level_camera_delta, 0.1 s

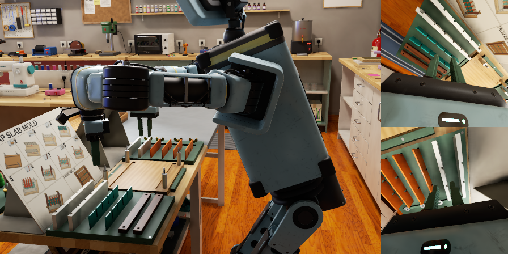R -203 477 1673, -1 100 -1, -98 -1 20, 26. L -283 394 1121, 0 100 -1, -29 1 96, 28. Base. Camera 555, -1 26 97, 100 2 0

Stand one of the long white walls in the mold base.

R500500500 L486521484500459501500
